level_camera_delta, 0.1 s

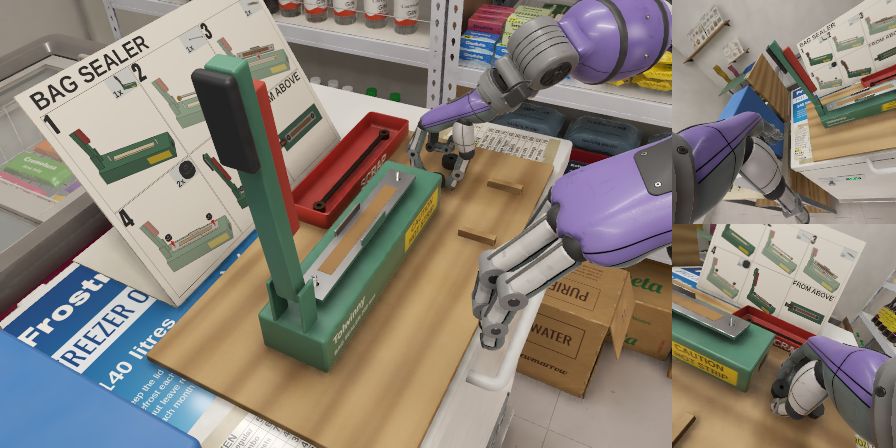R 119 527 704, -12 97 -21, -87 -1 49, 29, tips 15 25 125, 24 69 126, 6 69 125, -10 40 66. L 139 283 238, 0 100 0, 99 0 -13, 96, tips 15 12 123, 21 -106 124, 4 -106 125, -13 -107 122. Camera 556, -4 66 75, 100 6 0

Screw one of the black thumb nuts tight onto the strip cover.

R500501500500500500492t500505500i500495500m500495500r500500500 L500500500
